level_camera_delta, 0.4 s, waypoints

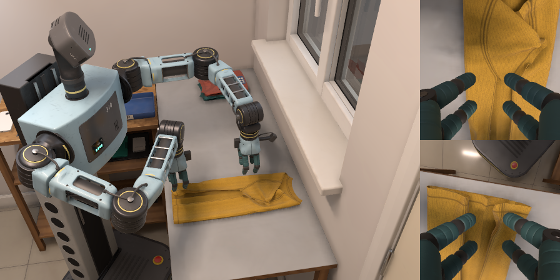R -143 1033 1005, 0 100 0, -31 0 95, 29, tips 18 -23 131, 19 22 131, -19 22 131, -19 -23 131. L 98 1008 1050, 0 100 0, 14 0 -99, 31, tips 19 23 131, 19 -24 131, -19 -24 131, -19 24 131. Base. Camera 1119, -2 65 76, 100 3 0

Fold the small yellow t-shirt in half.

R500500500500500500501t500500500i500500500m500500500r500501500 L500500500500500500499t500500500i500500500m500500500r500500500 B508480554
